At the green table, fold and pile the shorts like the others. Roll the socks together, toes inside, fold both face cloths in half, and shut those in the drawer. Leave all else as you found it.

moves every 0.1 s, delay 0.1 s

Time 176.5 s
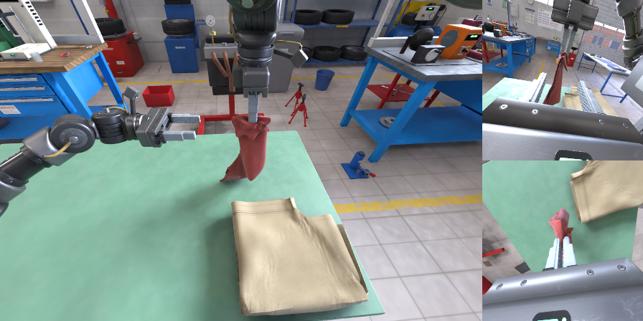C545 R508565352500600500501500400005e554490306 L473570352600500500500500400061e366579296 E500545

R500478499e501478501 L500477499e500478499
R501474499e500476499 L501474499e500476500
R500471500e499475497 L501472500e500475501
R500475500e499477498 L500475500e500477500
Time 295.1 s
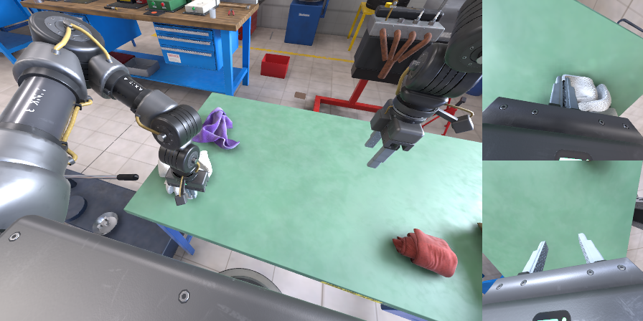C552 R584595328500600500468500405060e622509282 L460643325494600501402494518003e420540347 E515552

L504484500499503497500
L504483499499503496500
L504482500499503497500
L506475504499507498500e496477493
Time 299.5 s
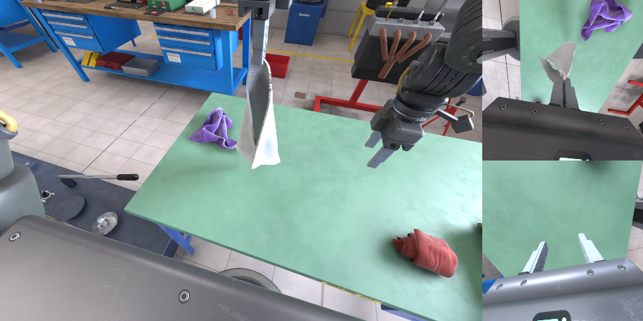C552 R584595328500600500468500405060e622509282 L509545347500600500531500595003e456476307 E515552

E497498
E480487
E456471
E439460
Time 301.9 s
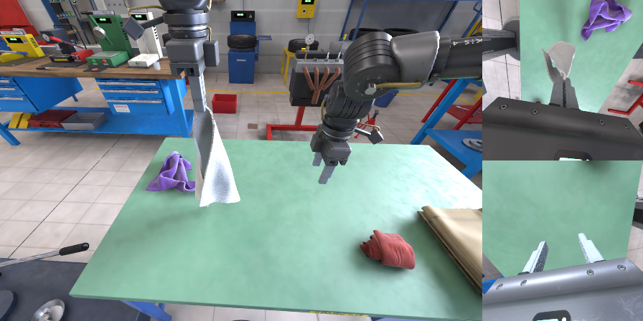C542 R557598345500600500494500400060e606512311 L480548344501600500505500600003e438479291 E500542

hold
hold
hold
hold
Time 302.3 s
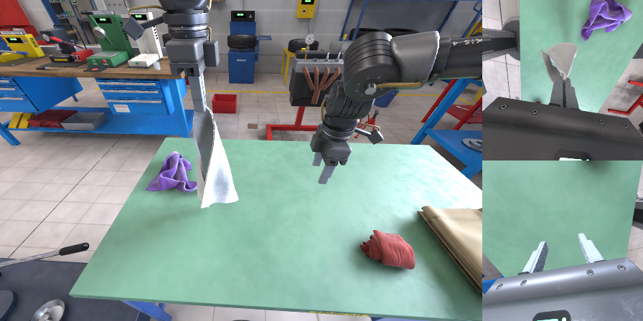C542 R557598345500600500494500400060e606512311 L480548344501600500505500600003e438479291 E500542

hold
hold
hold
hold
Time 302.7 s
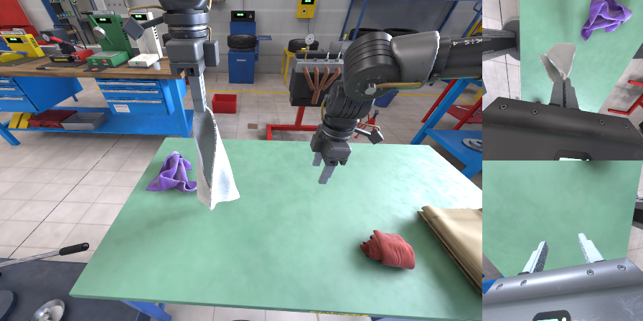C542 R557598345500600500494500400060e606512311 L480548344501600500505500600003e438479291 E500542

hold
hold
hold
hold
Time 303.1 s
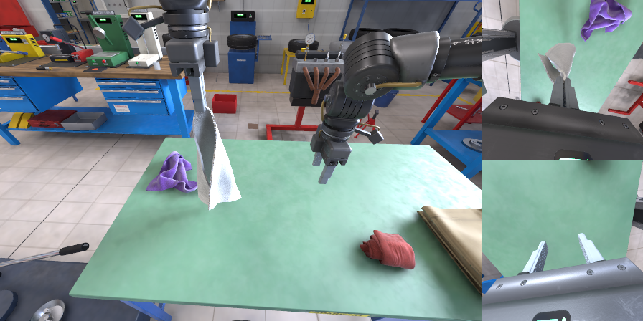C542 R557598345500600500494500400060e606512311 L480548344501600500505500600003e438479291 E500542

hold
hold
hold
hold
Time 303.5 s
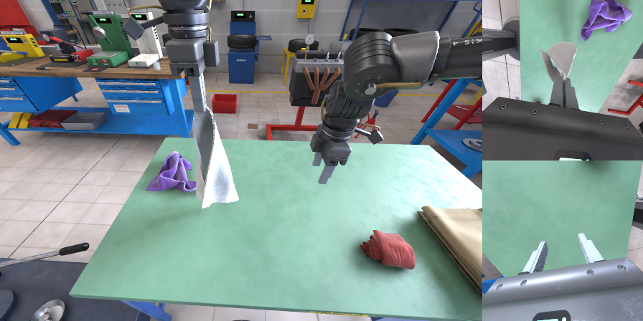C542 R557598345500600500494500400060e606512311 L480548344501600500505500600003e438479291 E500542

hold
hold
hold
hold
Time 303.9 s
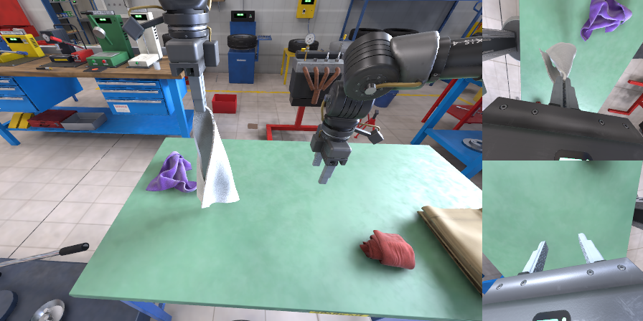C542 R557598345500600500494500400060e606512311 L480548344501600500505500600003e438479291 E500542

hold
hold
hold
hold
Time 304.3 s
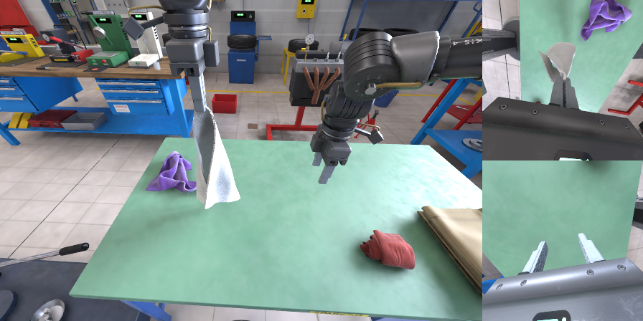C542 R557598345500600500494500400060e606512311 L480548344501600500505500600003e438479291 E500542

hold
hold
hold
hold
hold
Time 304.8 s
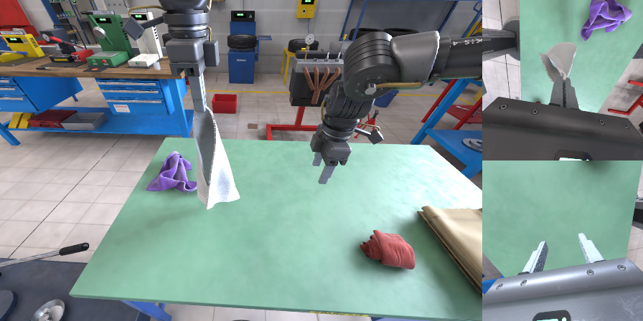C542 R557598345500600500494500400060e606512311 L480548344501600500505500600003e438479291 E500542

hold
hold
hold
hold
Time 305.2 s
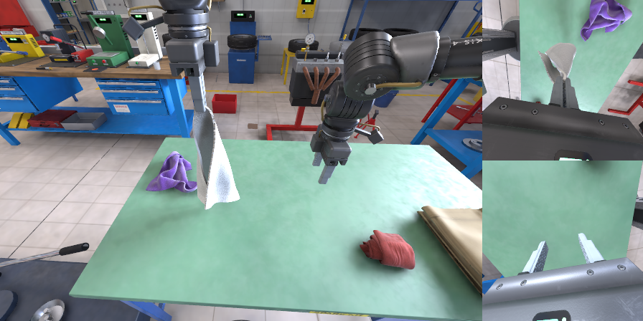C542 R557598345500600500494500400060e606512311 L480548344501600500505500600003e438479291 E500542

hold
hold
hold
hold
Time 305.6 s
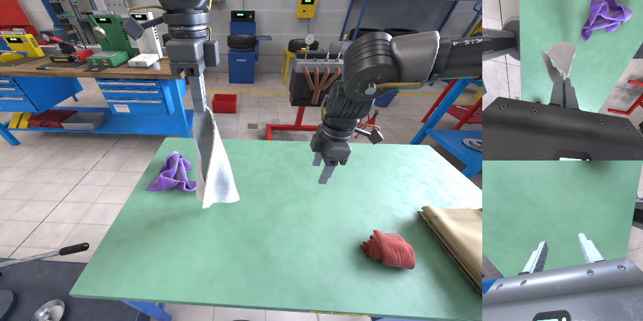C542 R557598345500600500494500400060e606512311 L480548344501600500505500600003e438479291 E500542

hold
hold
hold
hold
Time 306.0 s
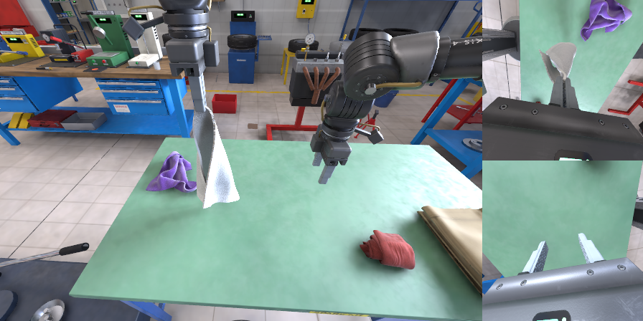C542 R557598345500600500494500400060e606512311 L480548344501600500505500600003e438479291 E500542

hold
hold
hold
hold
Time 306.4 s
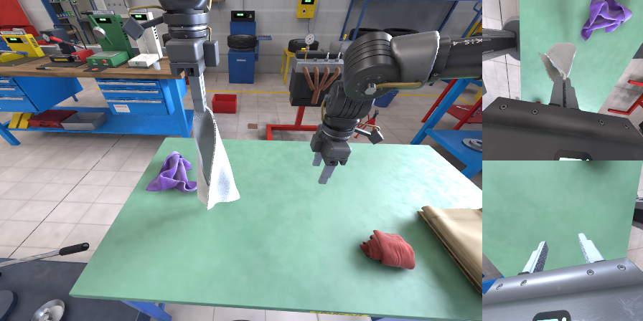C542 R557598345500600500494500400060e606512311 L480548344501600500505500600003e438479291 E500542

hold
R497500501503496501500 L501500501500496500500
R494501502506493503500 L501500503500492500500
R493501502507491504500 L502501504500490501500
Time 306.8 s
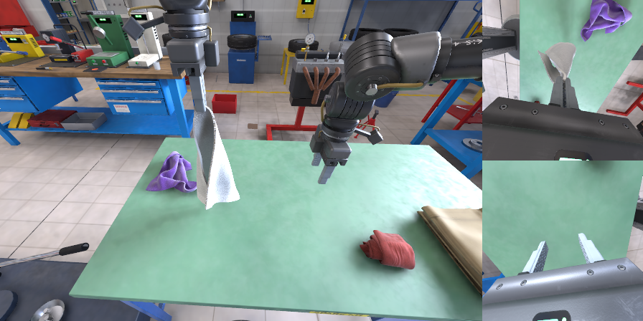C542 R556598345498600504499504400060e607512310 L480548345501600500500500600003e439479292 E500542

R494501501507491505497 L502501504500489501500
R493501502507492505500 L502501503500489500500
R493501502507492505500 L501501503501489500500
R492501501507492504500 L501500504501489500500
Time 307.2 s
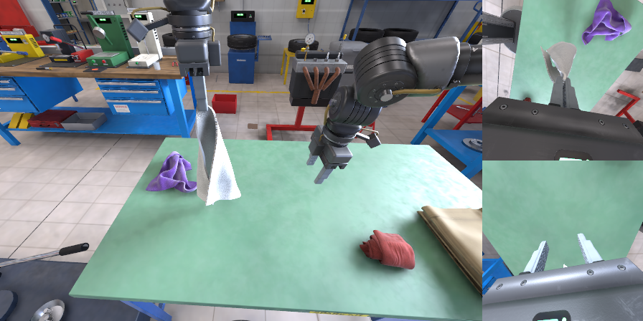C542 R553598346490599513511514402057e611514308 L480548346500600500484500599003e440481293 E500542

R492501501507491504500 L501500504500489500500
R493501502507491504500 L502501504500489500500e504501501
R493501502507491505500 L502501504500489500500
R493501502507492505500 L502501504500489500500
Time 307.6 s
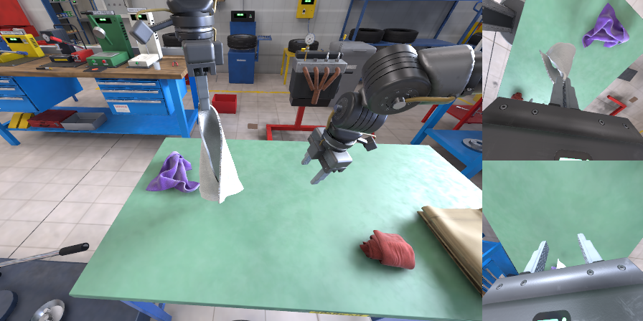C542 R550599347482596521522525406057e616517307 L481549348500600500469500595003e442481294 E500542

R492501501507492505500 L501501504500489500500
R492500501507492504500 L501501504500489500500
R492501501507491504500 L501501504500489500500
R492501501507491505500 L501501503500489500500
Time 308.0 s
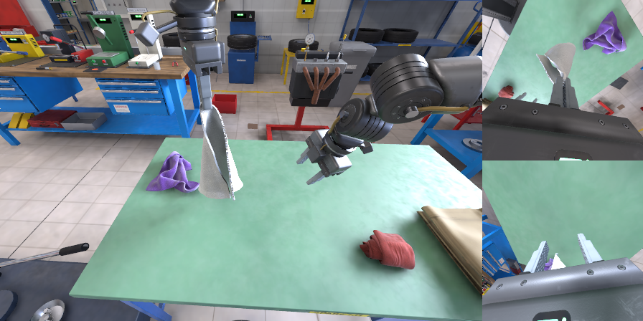C542 R546599348473592528531536412057e620520306 L482549350500600500455500589003e444483296 E500542

R493500501507491505497 L501501503500489500500
R493500501507492505500e510507495 L502500504500489500500e504501500
R492500501507492504500 L502500504500489500500e505500499
R490500501507491504500 L502500503500489500500e504501500
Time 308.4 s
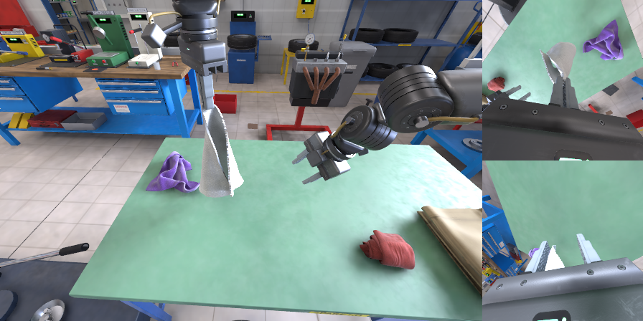C542 R543600348464587533539546420054e624523304 L482550351500600500441500581003e445484296 E500542

R488500501507491505500 L501501503501489500500
R487501501507492505500 L501501504500489500500
R487501501507492504500 L501501504500489500500e505500499
R487500501507491504500 L502501504500489500500e506500498
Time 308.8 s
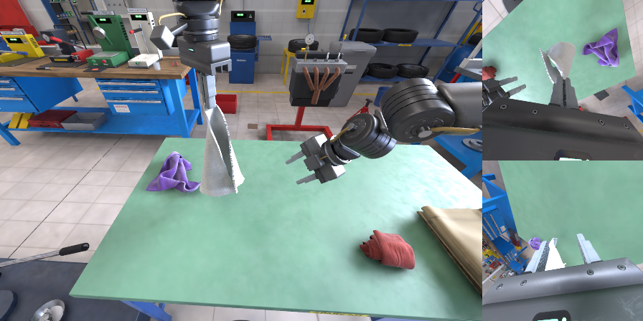C542 R539600348455582536544555429054e626527304 L483550353500600500431500572003e446484297 E500542

R487499501507491505500 L501500504500489500500
R487499501507492505500 L502500504500489500500
R487500501507492505497 L502501504500489500500
R487501501507491505497 L501502504500489500500
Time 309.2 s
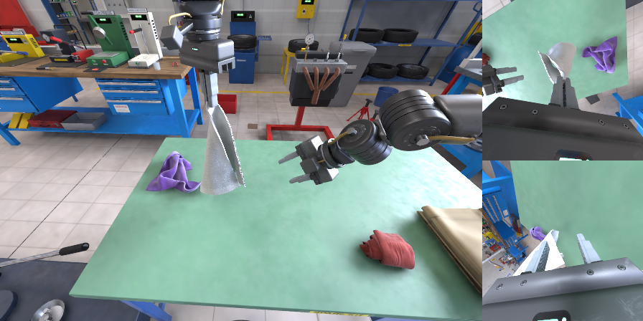C542 R533600349445574538548566443054e629534304 L484550354500600500419500559003e449485298 E500542

R487500500507491504500 L501501504500489500500e503500500
R487500500507492504500 L501500503500489500500e504500499
R487500500507492505500 L501500503501490500500
R488500500507491505500 L501501503500489500500
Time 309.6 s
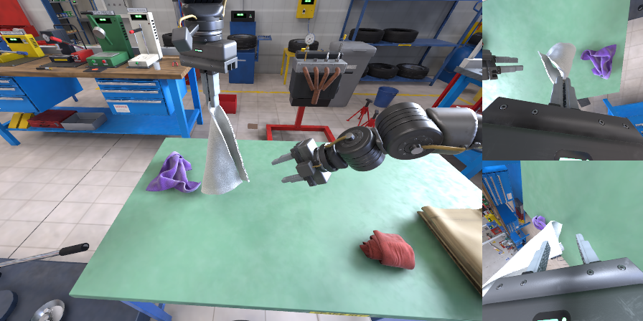C542 R527600349435566538550574456051e630540305 L484551356500600500411500546003e451486298 E500542

R487500500507491505500 L502501504500489500500
R487500500507492505500 L502501505500489500500
R487500500507492504500 L501501504500489500500e504501500
R487500500507491504500 L501501503500489500500e504500499
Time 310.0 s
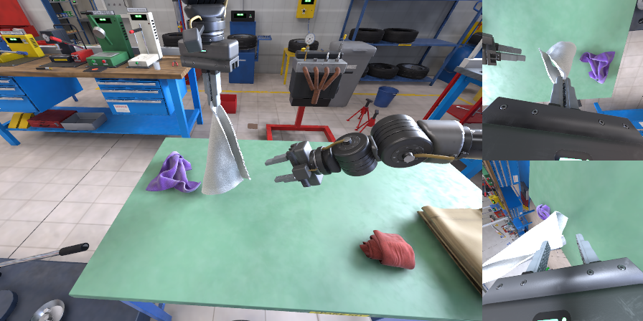C542 R522600349427558536550581470051e631545305 L485551358500600500405500532003e453487299 E500542

R488500499507492504500 L501500503500490500500
R493500499505495503500 L501500503
L501500501500497500500
hold
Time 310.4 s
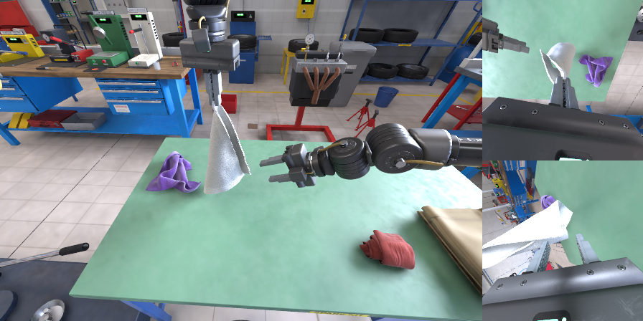C542 R519600349422553533549585479051e631549305 L485552359500600500403500523003e454488299 E500542

R499499500
hold
hold
L499500500
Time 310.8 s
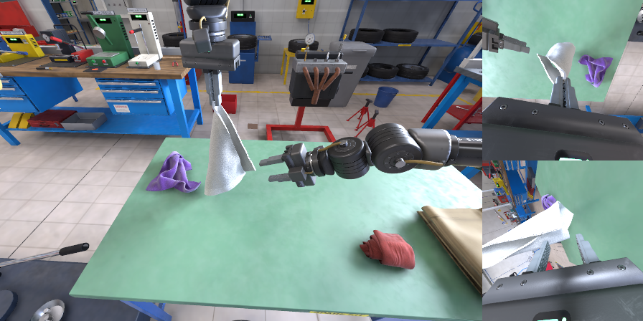C542 R519600349422553534549585479051e631549306 L485551359500600500403500522003e454488299 E500542

hold
hold
hold
hold
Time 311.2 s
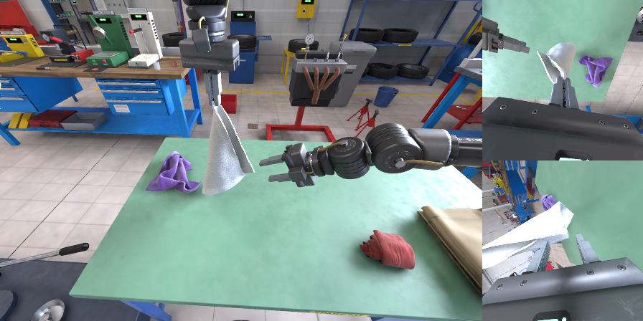C542 R519600349422553534549585479051e631549306 L485551359500600500403500522003e454488299 E500542

hold
hold
hold
hold
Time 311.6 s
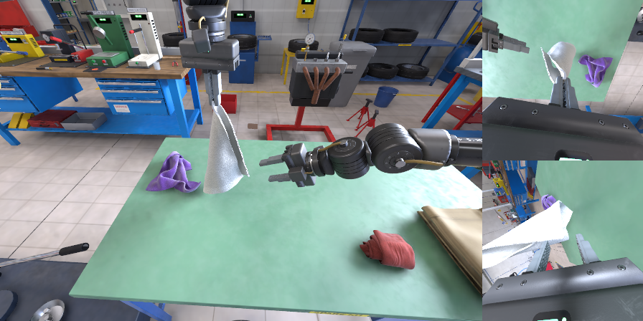C542 R519600349422553534549585479051e631549306 L485551359500600500403500522003e454488299 E500542

hold
hold
hold
hold
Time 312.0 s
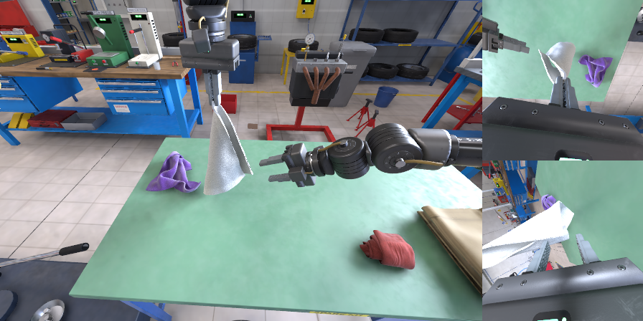C542 R519600349422553534549585479051e631549306 L485551359500600500403500522003e454488299 E500542

hold
hold
hold
hold
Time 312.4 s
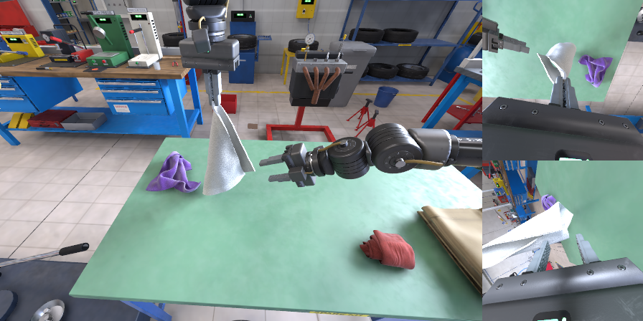C542 R519600349422553534549585479051e631549306 L485551359500600500403500522003e454488299 E500542

hold
hold
hold
hold
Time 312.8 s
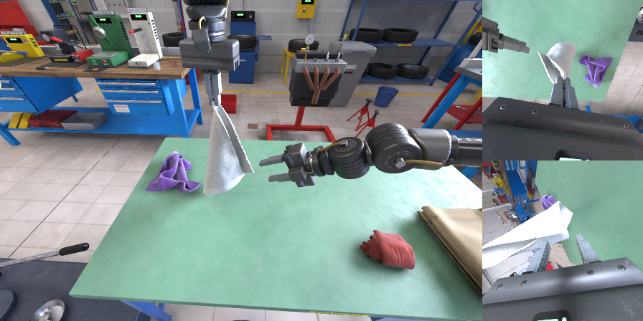C542 R519600349422553534549585479051e631549306 L485551359500600500403500522003e454488299 E500542

hold
hold
hold
hold
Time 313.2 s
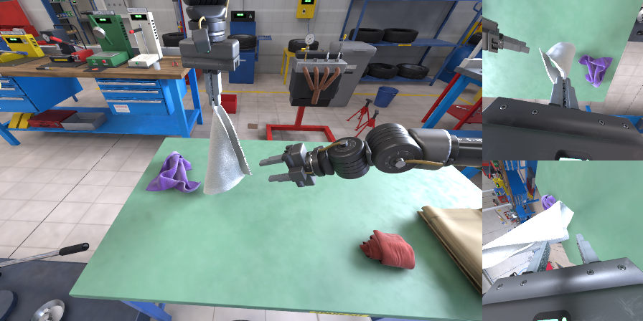C542 R519600349422553534549585479051e631549306 L485551359500600500403500522003e454488299 E500542

hold
hold
hold
hold
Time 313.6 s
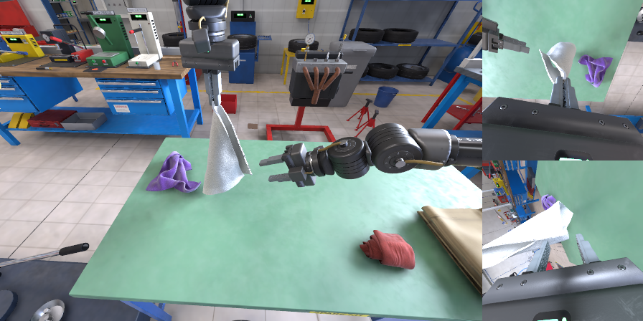C542 R519600349422553534549585479051e631549306 L485551359500600500403500522003e454488299 E500542

hold
hold
hold
hold
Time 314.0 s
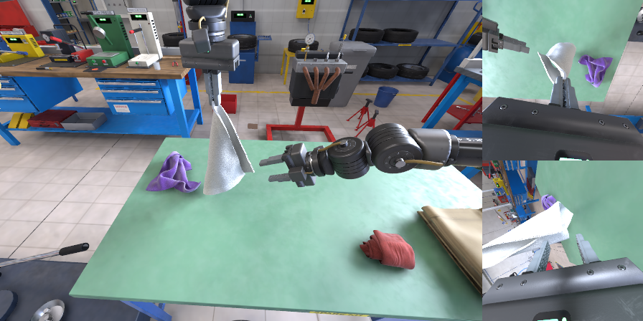C542 R519600349422553534549585479051e631549306 L485551359500600500403500522003e454488299 E500542

hold
hold
hold
hold
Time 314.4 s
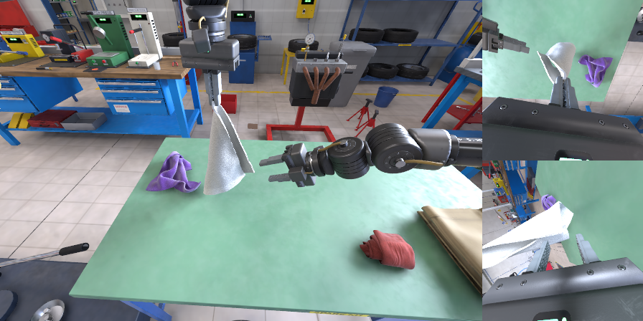C542 R519600349422553534549585479051e631549306 L485551359500600500403500522003e454488299 E500542

hold
hold
hold
hold
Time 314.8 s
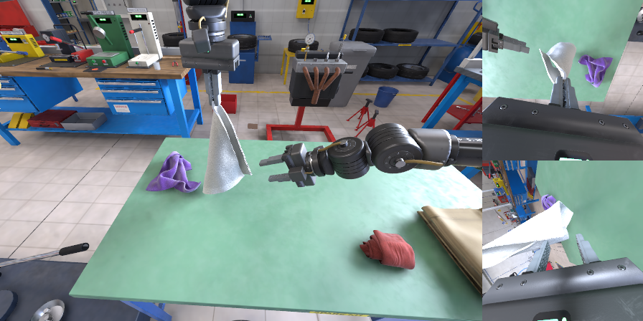C542 R519600349422553534549585479051e631549306 L485551359500600500403500522003e454488299 E500542

hold
R499499499486509506500
R498498499472518511500e497497502
R498497500466522514500
R498497500466522514500
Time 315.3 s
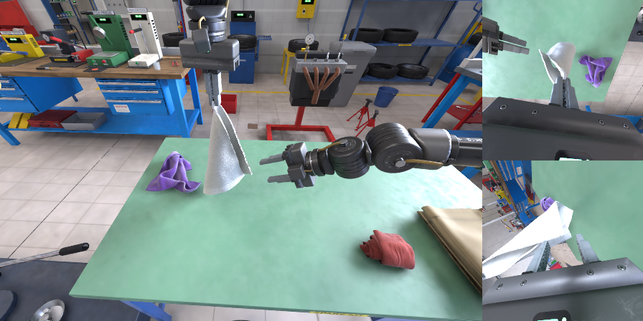C542 R518599349422553533535580452051e630549306 L485552359500600500403500522003e454488299 E500542

R498497500466522514500
R498497500465523514500e497500502
R497497500465523514500
R497498499466522514500
